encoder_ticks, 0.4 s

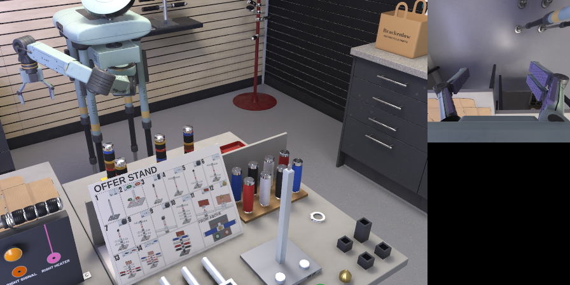R joints 28 112 63 108 60 106 36, 235 -399 187, 0 -1 -100, 3 100 -1, 110. Torso joints 528. Base. Camera 2056 -602 918, -74 45 -50, 52 85 -1
2367,3318,2767,3282,2731,3253,2453,110,528,0,0,2048

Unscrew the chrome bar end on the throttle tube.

2194,3305,2705,3321,2700,3295,2594,102,528,0,0,2048
